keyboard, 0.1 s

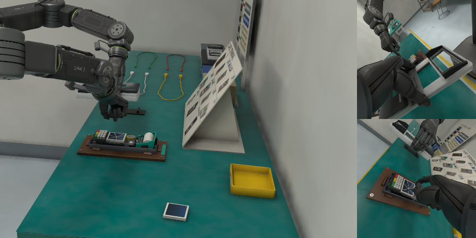R -153 469 1160, 3 100 -1, 34 0 94, 0, tips 28 65 79, 24 92 102, 4 33 54, -8 31 49, -18 31 45. L -190 453 1403, -3 100 -2, 3 2 100, 73, tips 11 5 104, 17 -81 106, 3 -80 106, -11 -81 103, -24 -90 84. Base. Camera 568, 3 35 94, 100 -8 0

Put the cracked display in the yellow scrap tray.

R> d1 f2 w10 q4 L> x15 thumb 1 1 0 ring 1 -1 1
